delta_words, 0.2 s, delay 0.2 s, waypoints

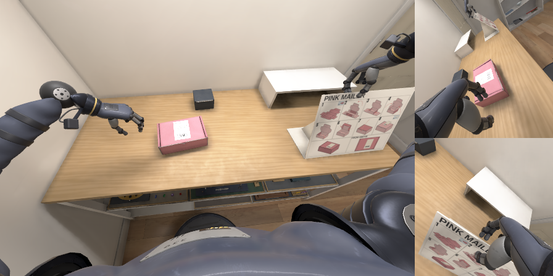R 585 344 469, 4 94 -34, -11 35 93, 32, tips 15 24 124, 24 70 126, 7 71 125, -10 40 66, -21 39 59. L -302 434 348, 2 100 1, -92 2 -40, 40, tips 15 -19 124, 24 -75 125, 7 -74 125, -10 -40 66, -22 -39 59. Base. Head -10 55. Camera 1412, 0 81 58, 100 0 0

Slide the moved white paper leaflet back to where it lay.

R right 3 down 16 near 6 cw 1 close 1t500500500i500500500m500500500r500500500l500500499 L away 1 tipaway 0 close 1t499500500i500500500m500500500r500500501l501500499 B500500500
